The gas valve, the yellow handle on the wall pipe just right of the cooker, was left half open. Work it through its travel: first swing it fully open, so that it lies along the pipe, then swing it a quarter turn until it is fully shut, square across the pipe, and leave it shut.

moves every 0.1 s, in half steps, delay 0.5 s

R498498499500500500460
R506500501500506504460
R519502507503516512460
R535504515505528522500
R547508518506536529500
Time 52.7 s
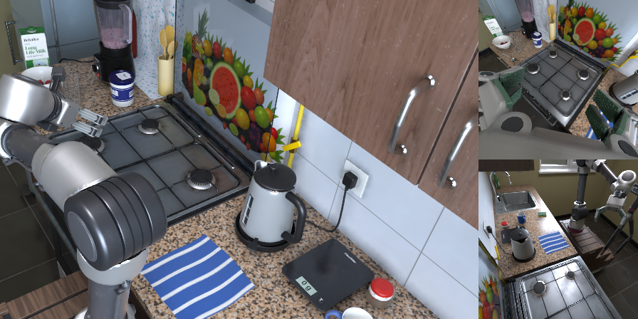C539 R427670486519562576591518462112

R560512522509546537460
R572514526512556544460
R577516528513562546474
R580516528515564547500
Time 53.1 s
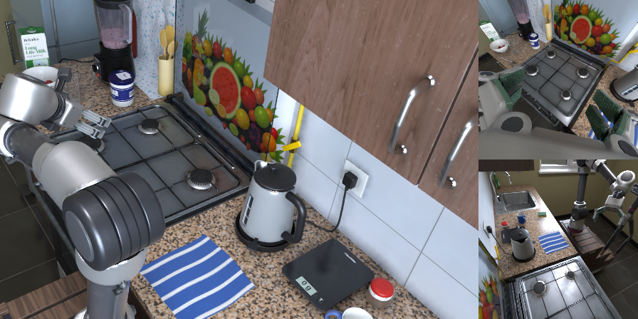C539 R430671487521563575586524456112

R582516528518564546500
R582516528518564544500
R580516528521564544500
R580514528524566543500
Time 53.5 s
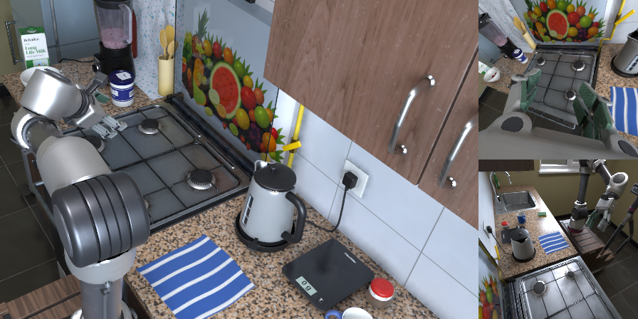C539 R444674493528565571555549433062

R582514528524566543500
R582514528525564541500
R583514527527564540500
R583514527530566539500
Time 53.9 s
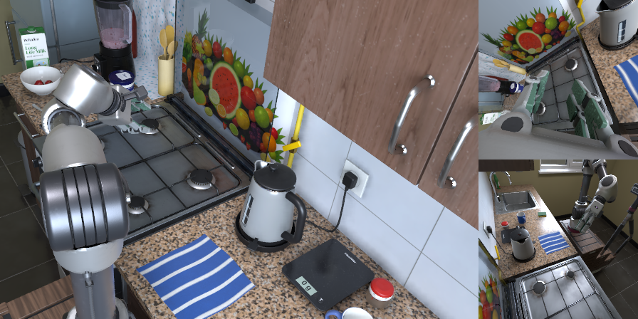C539 R461678499535568564501568427045

R583514527531566537500
R583514527531564537500
R583514527534564536500
R584514525534564534500
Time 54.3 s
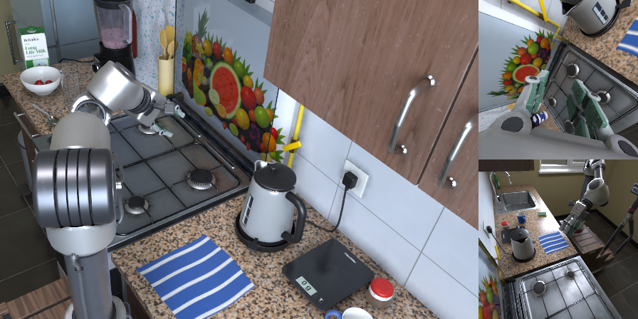C539 R479682506541570558449570451045

R584516525534564534500
R583514527537564533500
R583516527537566533500
R581518526538566532500
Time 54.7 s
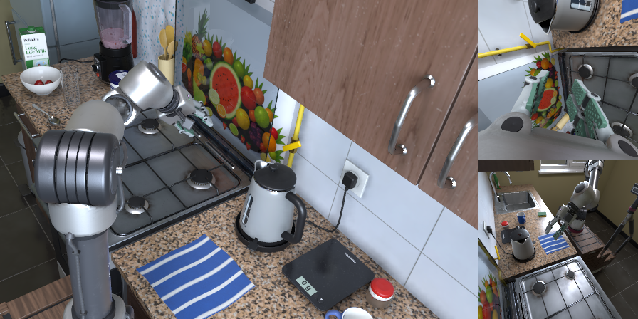C539 R497685512547571552417556498045

R581520526536564531500
R581520526537564529500
R579522525539564530500
R576524526540566528500
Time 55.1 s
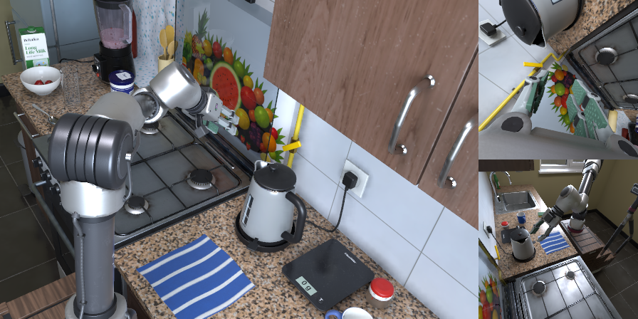C539 R515689518551571548417527548045

R573528524538566527500
R569532522537564525500
R561530521533558523500
R551526518529550518500
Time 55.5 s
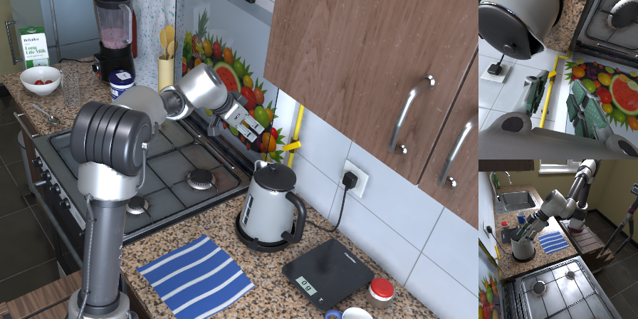C539 R532694523555572541447492584045

R539522512523540513500
R527518509517530511500
R515510505510520507500
hold
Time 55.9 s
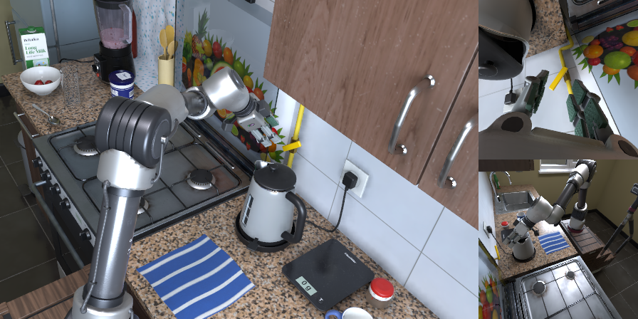C539 R548701529558574535494462592045

R499498497
hold
hold
hold
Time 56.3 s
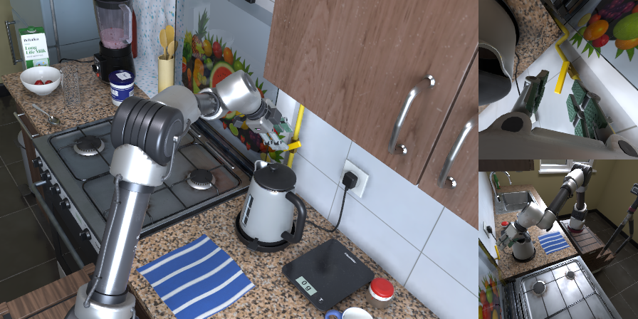C539 R555706532559575530523449583045

hold
R497492496
hold
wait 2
R510502507500500500488
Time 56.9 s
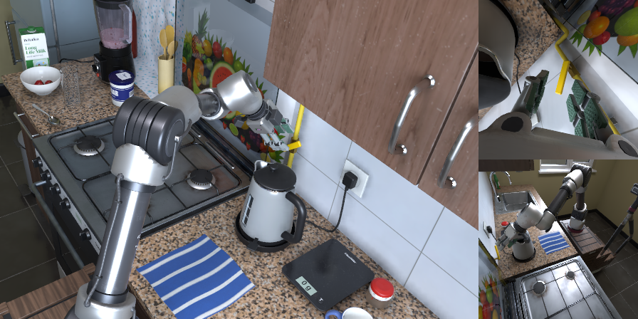C539 R556706532559575529524449582045

R523508513
R530520517
R530524517503500499500
R527528513
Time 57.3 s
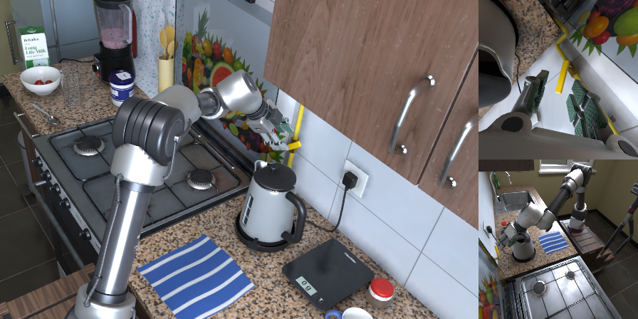C539 R556706531559575529524449582045

R524524510
R517516506
R510510503500500500481
R504504502
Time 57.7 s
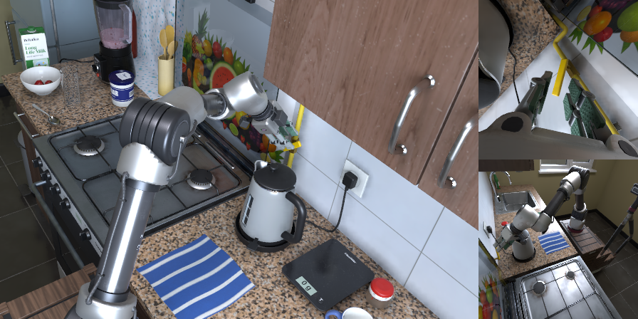C539 R560709535559575529525449582033

hold
hold
R499496497
hold
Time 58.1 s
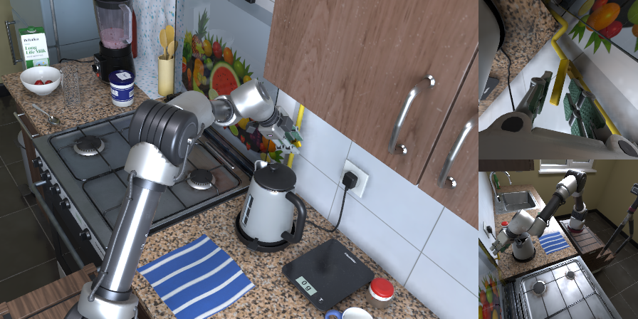C539 R565714537559575529525448582033

hold
hold
hold
R497492501497490496500
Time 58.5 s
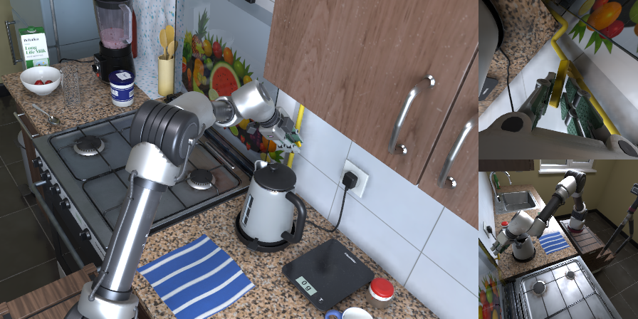C539 R566715537559575529525449582018

R494488504492480494500
R490486506486472491500
R488486507484468488500
R486486506482466487500
R486486506481466489500
R486488506481466489505
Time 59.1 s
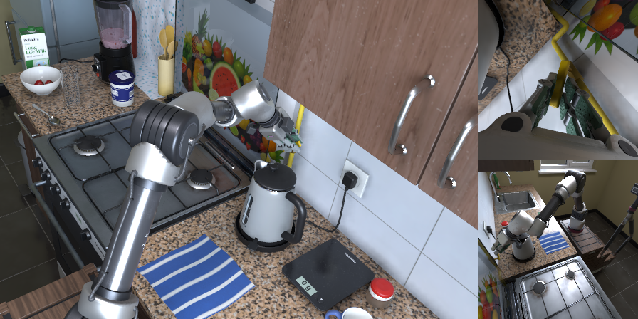C539 R565715537559575530521450584018

R487490505479468488500
R488490506480468486500
R488490506480468486500
R488492506482468487500
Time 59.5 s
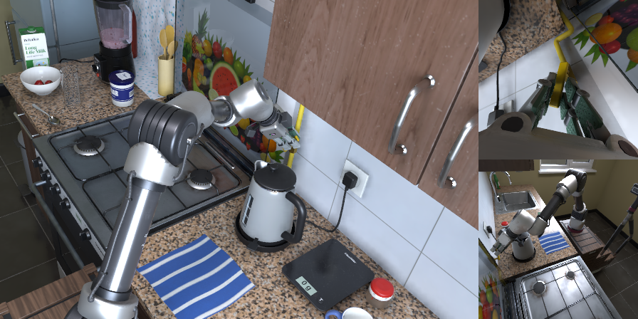C539 R564713539558574534499459591019

R488492506480470486500
R490492506480470486500
R488494506480470486500
R489494504482472487500
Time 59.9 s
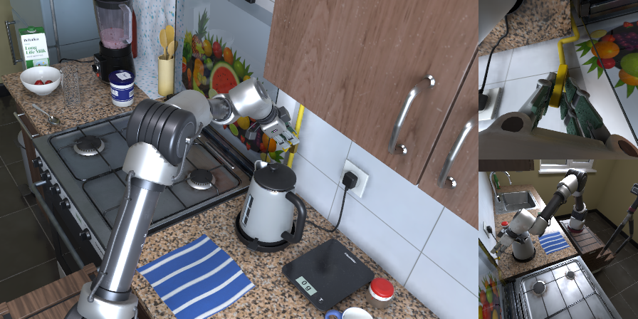C539 R562712540557574536475474593019

R492494503481476489500
R492494503485480490500
R494496504488484492500
hold
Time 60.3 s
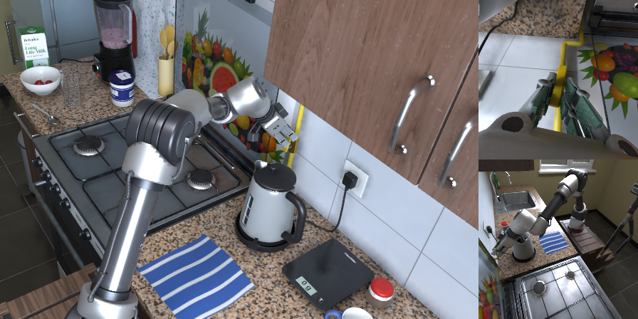C539 R561712542557574537454491588019

hold
R494494504
hold
hold
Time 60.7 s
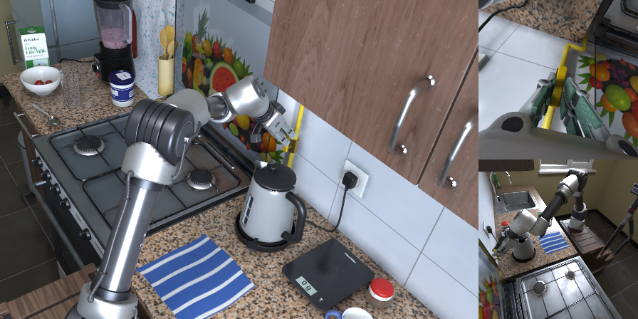C539 R560712542556574538440504580018

R495494502502504501500
R497494501509512504500
R499494497515520510500
R501496494519526511500
R503496490521530512500
R504496491522530515500
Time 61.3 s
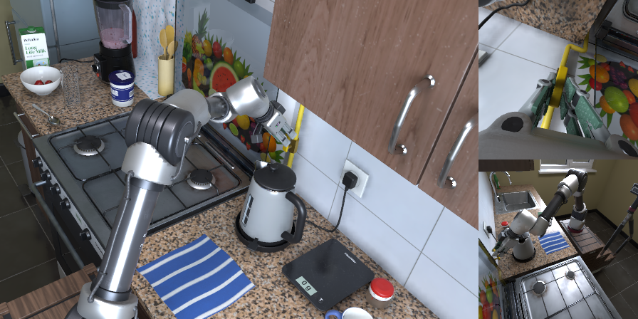C539 R560712542556574538439506579019

R504498491522530515500
R504498491520530514500
R504498491520530514500
R504500491520532514500
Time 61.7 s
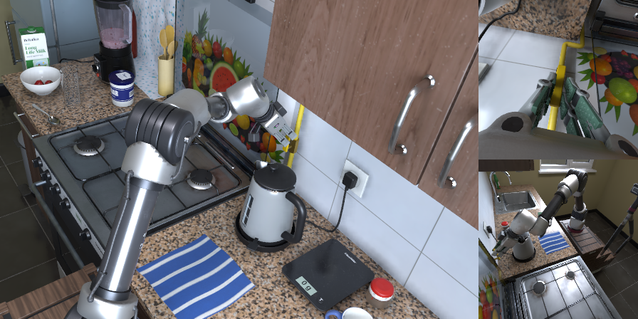C539 R560712542556573538451493587019

R506500492521530512500
R506502492518530513500
R507502490518530513500
R507504490519532511500
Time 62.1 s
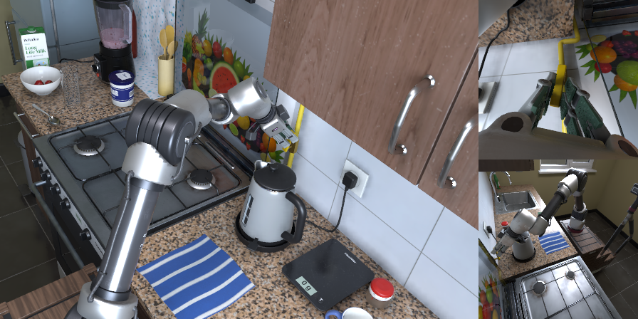C539 R562712541557574537472476593019

R507506490519532511500
R509506491517532511500
R509508491518532509500
R509510491516532508500
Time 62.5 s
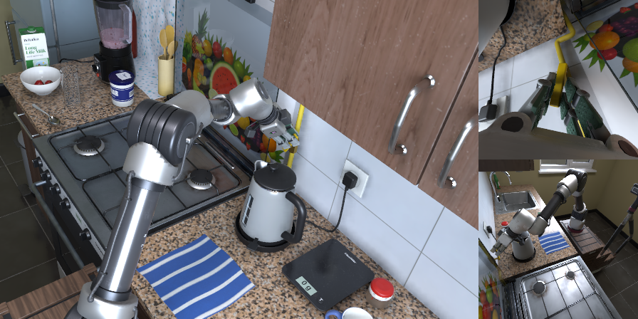C539 R563713539557574534495461592019

R510514489516534508500
R510516489514536507500
R511520492512536503500
R510522494510536503500
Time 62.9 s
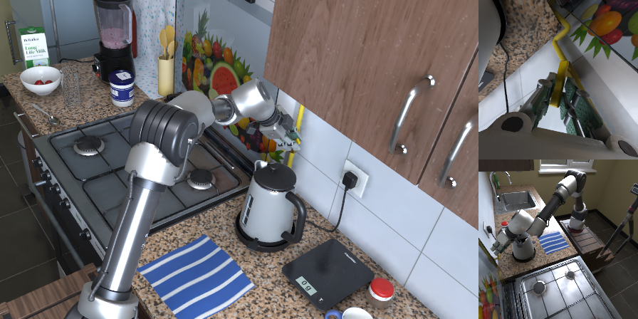C539 R565714538559575530519451585018

R510526494509536504500
R511526496507536503500
R508524497505534503500
R505524498504532502500
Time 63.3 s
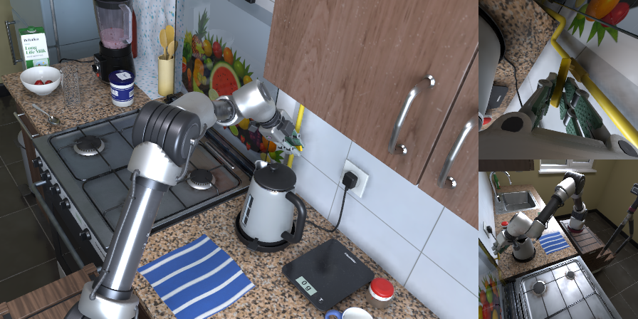C539 R567717536560577523542445572017

R504522500507526499500
R502516501509520500500
R501510498
R501508498505506503500
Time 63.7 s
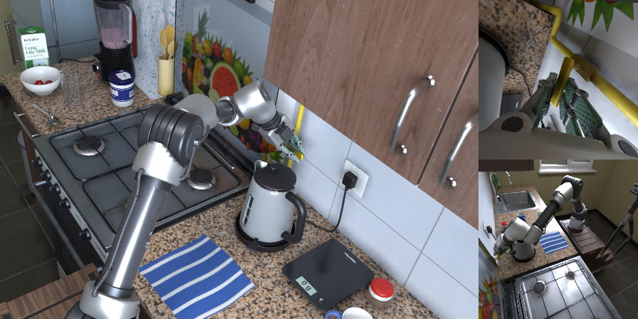C539 R569723535561578511561444557016

hold
hold
R498496499500500500500
hold
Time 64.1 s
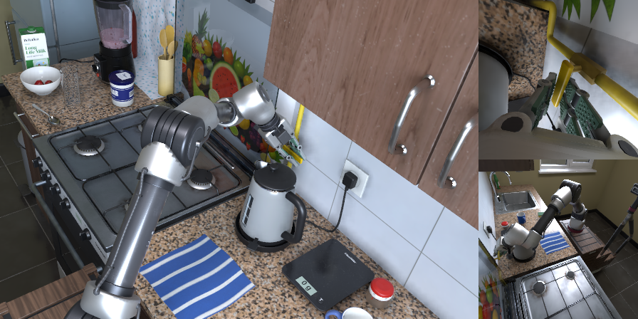C539 R569725535563578505568442545019

hold
hold
R499496497500500500500
hold
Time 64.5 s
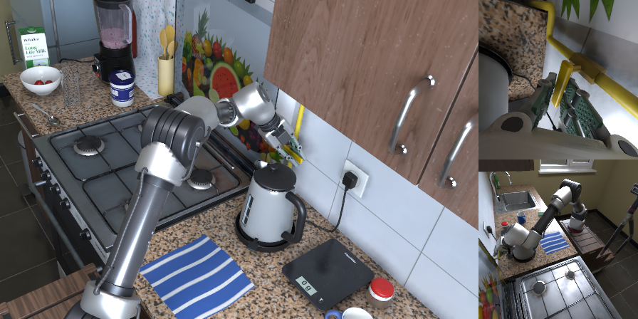C539 R569725536563578506568442545018

hold
hold
R498496499502502501516
hold
hold
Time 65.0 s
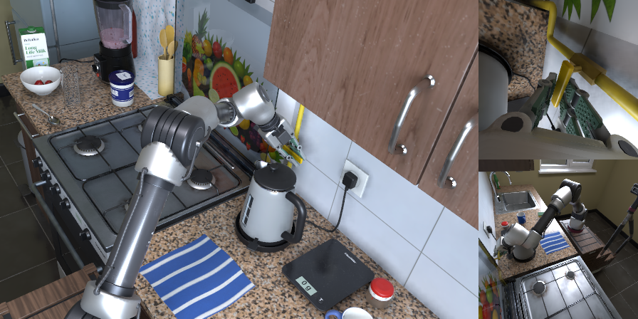C539 R569725536563577506567442547017

hold
R499496497
R495494496504504502500
R487488496504506502500
R476472495
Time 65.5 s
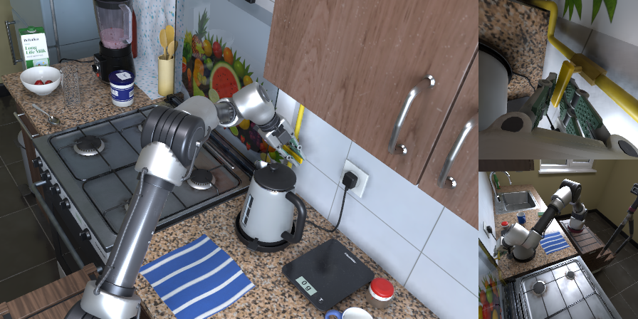C539 R569725536563578506567442547023

R467454495500498500500
R457438493497496501500
R446428492496496500540
R442422492496496500540
